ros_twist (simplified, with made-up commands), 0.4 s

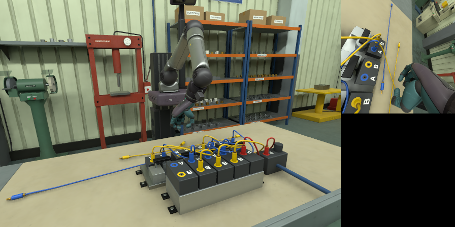R 517 -110 947, -9 24 -97, -43 -88 -19, 10, tips 17 30 106, 18 65 108, 6 43 74, -10 40 66, -21 39 59. Base. Camera 1193 -436 1212, -90 35 -25, 37 93 -3

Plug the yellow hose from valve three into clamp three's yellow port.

twist: {linear: {x: -0.129, y: 0.052, z: -0.058}, angular: {x: 0.13, y: 0.54, z: -0.44}}
gripper: {position: 0.009}
thumb: {thumb_x: 0.000, thumb_y: 0.000, thumb_z: 0.000}
index: {index_x: 0.000, index_y: 0.000, index_z: 0.000}
middle: {middle_x: 0.000, middle_y: 0.000, middle_z: 0.000}
ring: {ring_x: 0.000, ring_y: 0.000, ring_z: 0.000}
little: {little_x: 0.000, little_y: 0.000, little_z: 0.000}
cmd_vel: {linear: {x: 0.000, y: 0.000}, angular: {z: 0.000}}
